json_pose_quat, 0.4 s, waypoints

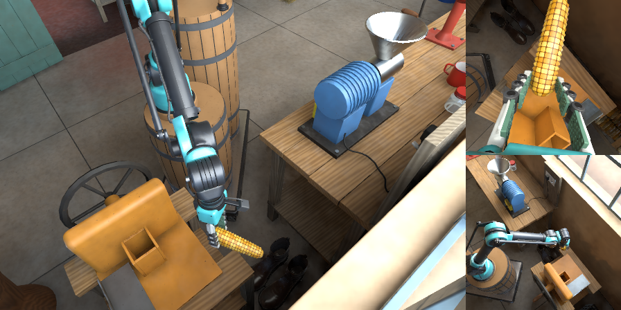R 827 254 821, 12 4 -99, 97 -23 11, 44. Camera 1171 380 1621, -62 -12 -78, -12 99 -6
{"arm": {"position": [0.827, 0.254, 0.821], "rotation": [0.024, 0.781, 0.621, 0.060], "gripper": 0.044}}

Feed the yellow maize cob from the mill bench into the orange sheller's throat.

{"arm": {"position": [0.837, 0.226, 0.903], "rotation": [0.102, 0.753, 0.649, -0.043], "gripper": 0.035}}
